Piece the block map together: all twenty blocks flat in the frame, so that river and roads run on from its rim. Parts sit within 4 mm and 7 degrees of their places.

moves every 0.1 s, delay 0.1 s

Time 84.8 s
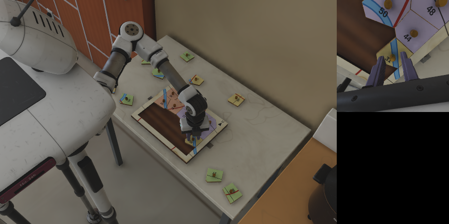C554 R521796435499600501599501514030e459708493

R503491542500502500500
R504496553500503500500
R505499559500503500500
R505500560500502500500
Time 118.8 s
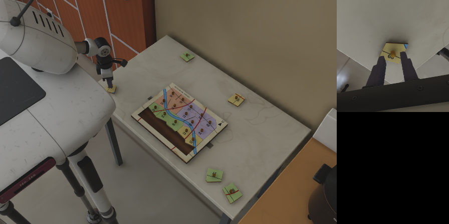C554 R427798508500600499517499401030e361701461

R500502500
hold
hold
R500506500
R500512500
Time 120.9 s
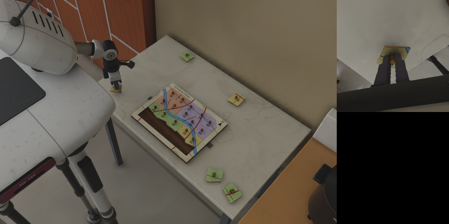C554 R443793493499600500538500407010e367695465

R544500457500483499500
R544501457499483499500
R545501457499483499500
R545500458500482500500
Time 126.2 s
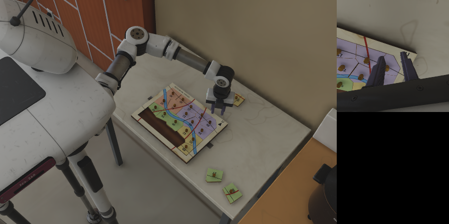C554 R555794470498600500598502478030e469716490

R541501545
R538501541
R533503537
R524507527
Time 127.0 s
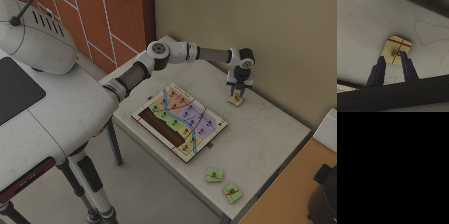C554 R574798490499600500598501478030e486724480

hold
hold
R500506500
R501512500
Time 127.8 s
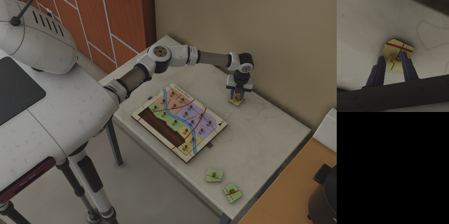C554 R574804490499600500598501478030e487727479

hold
hold
hold
hold
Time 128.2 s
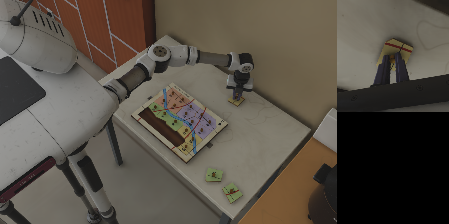C554 R574804490499600500598501478011e487727479

hold
R500499500
R500492500
R498483499500501500500
R490476493500507500500
R480476484500514500500
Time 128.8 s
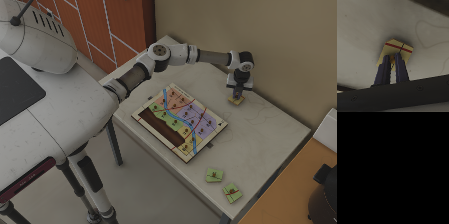C554 R572798488499600500597501474011e484723481

R467483474500523500500
R455493464499530500500
R450498460499533501500
R449499459499534501500e462494516
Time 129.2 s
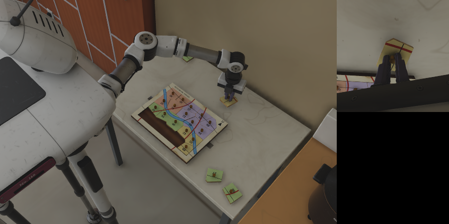C554 R557793477500600501582500443011e468716491

R449500458499534501500e464495513
R448501459499534501500e468496510
R448501459500534501500
R449500459500534501500
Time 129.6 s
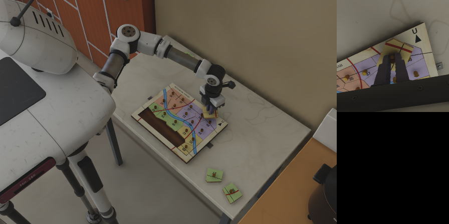C554 R535793459500600500544500410011e454714495

R449500459500534501500
R450501460499533501500
R457503465499529500500
R465505472499523500500
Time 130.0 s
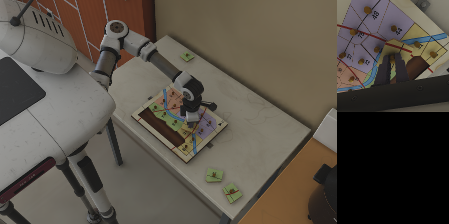C554 R513793442500600501495500400011e445711497

R476508481500516501500
R486510488500510501500
R494511494499505500500
R498509498
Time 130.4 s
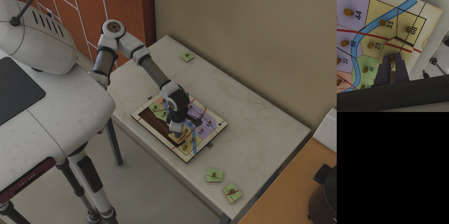C554 R504796435500600500474500403011e444712497

R499505500
hold
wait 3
R500501500
R500502500501500501500
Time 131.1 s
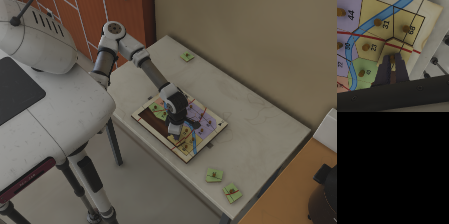C554 R504798435500600500474500403011e444713497

R500503499
R500504500
R500505500
R500504500
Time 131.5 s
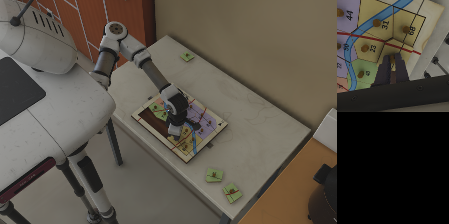C554 R504800435499600501474500404011e446714497

R500503500
R500503500
R500502500500500500519
hold
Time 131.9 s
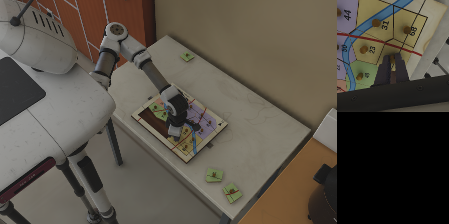C554 R504801435499600501474500404011e446715497

hold
hold
hold
hold
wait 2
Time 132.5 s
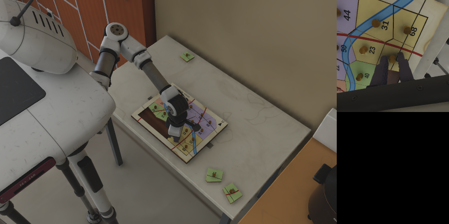C554 R504801435499600501474500404030e446715497

hold
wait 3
R500492500
R501484503
R501482514499500499500
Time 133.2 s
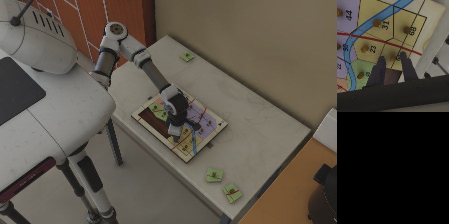C554 R504797436499600500474500404030e445713497

R503484527499499499500
R505490542500498499500
R506496553500498498500
R507499559e466503501
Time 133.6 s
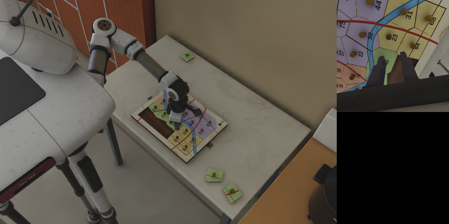C554 R506793452501600499476500403030e432709498

R507499561500499498500
R507500561500498498500
R507500561500498498500
R507500561500498498500
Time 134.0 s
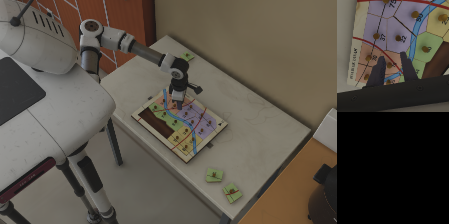C554 R510793482504600498478499402030e422711498

R507500560500498498500
R506500561500498498500
R506500561500498498500
R507500560500498498500
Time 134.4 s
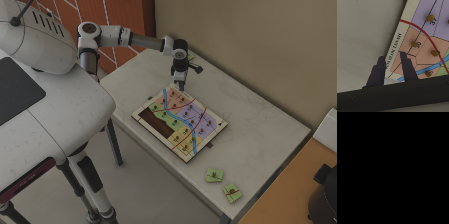C554 R513793509507600497481499402030e421715498

R507500560501498498500
R507500560501498498500
R507500560500498498500
R507500560500498498500
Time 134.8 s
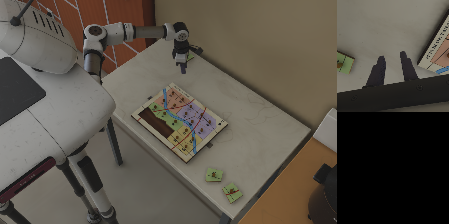C554 R516793535510599497484498401030e428719499

R508501559501498498500
R507502554501498498500
R506504546
R505507534501499499500
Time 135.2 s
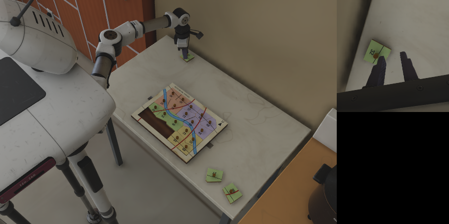C554 R518794556513599497486499401030e444725498

R504509520
R502509510
R502509503
hold
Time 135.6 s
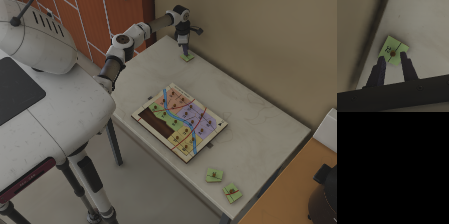C554 R519798561514599497487499401030e452728496

hold
hold
hold
R501507500
R501512500
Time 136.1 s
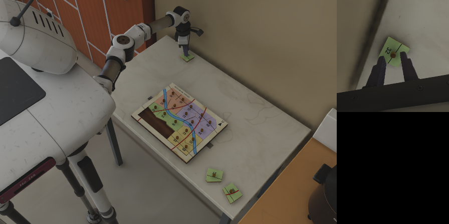C554 R520799561514599498487500401030e452729496

R501513500
R501510500500499500470
R500506500
hold
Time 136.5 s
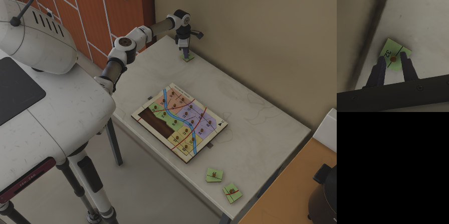C554 R520804561514599498488499401030e453731496

hold
hold
hold
R500498500
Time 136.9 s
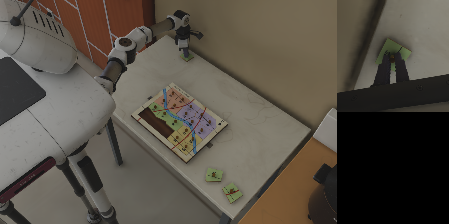C554 R520804561514599498488499401011e453731496

R500492500
R500484498500502500500
R498478490500509500500
R496476479500517500500
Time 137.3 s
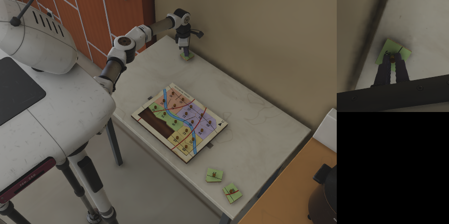C554 R520799560513599497484500401011e450728497

R492482462500529500500
R489491448499538500500
R487497441499543500500
R487500439499545500500
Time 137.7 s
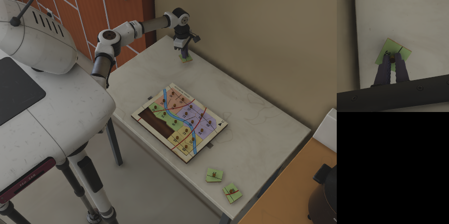C554 R516793542511599492442500419011e432723499

R487500439499545501500
R487500440499544501500
R486500440499544501500
R486500440499545501500
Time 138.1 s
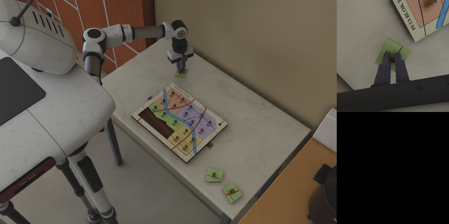C554 R509792513502599487402500480011e421721498

R486500440499545501500
R487501440499545501500
R487501441499545500500
R486500441499545500500
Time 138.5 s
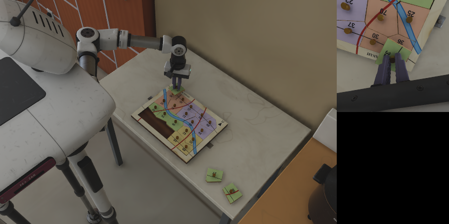C554 R503793487493599488411499546011e418720498

R486499441499544501500
R487500441499544501500e510500502
R488501442499544501500e517503502
R489501445499543500500
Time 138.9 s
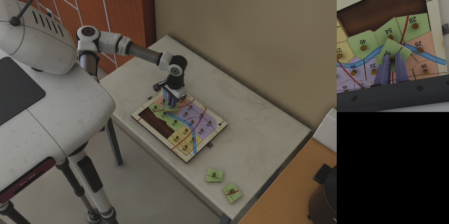C554 R497792462487599495459500591011e422719498

R490502454499536500500
R492504464499528500500
R495508475500519501500
R497510486500511500500
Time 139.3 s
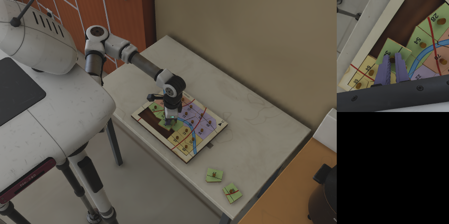C554 R493794446485599500502500600011e431719499

R499510494500505500500
R500508498
R500505499
hold
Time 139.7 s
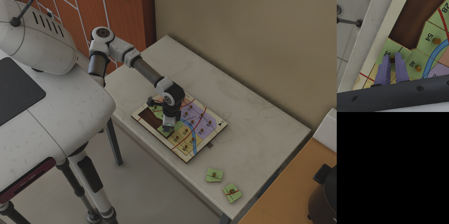C554 R492798444485599501507500600011e432721499

hold
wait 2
R501500501
R501501501
R501503501
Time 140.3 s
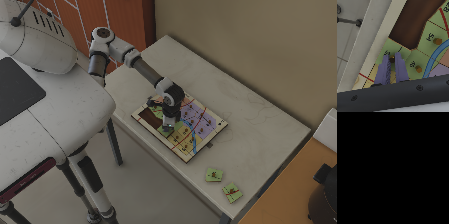C554 R493798445485599501507500600011e433721499

R500505501
R500505500
R500504499
R500503499
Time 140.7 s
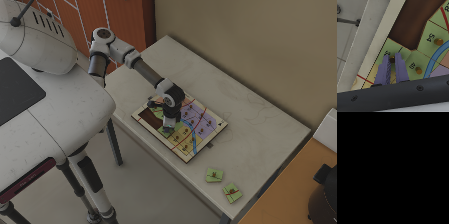C554 R493800445485599501507500600011e433722499

R500502500
R500502500500501501519
hold
R500500500500500500500
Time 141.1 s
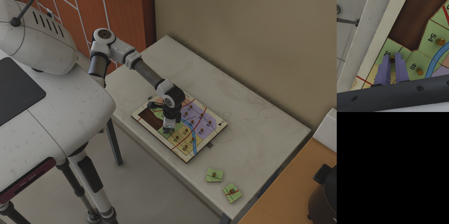C554 R493801445484599501507500600011e434723499

hold
hold
hold
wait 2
R500492499
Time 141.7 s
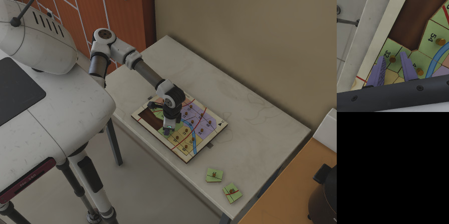C554 R493801445485599501507500600030e433723499

R502485497
R509483490500498499500
R517484482499495498500
R527490471499493497500
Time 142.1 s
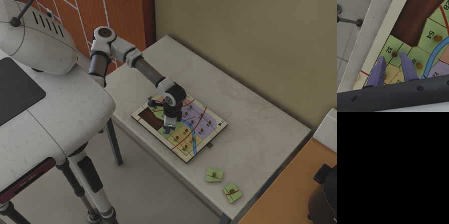C554 R497794440486599500504500600030e438720498

R535496462500491496500e550511494
R539499457501490495500
R540500456500490494500
R540500455500490494500
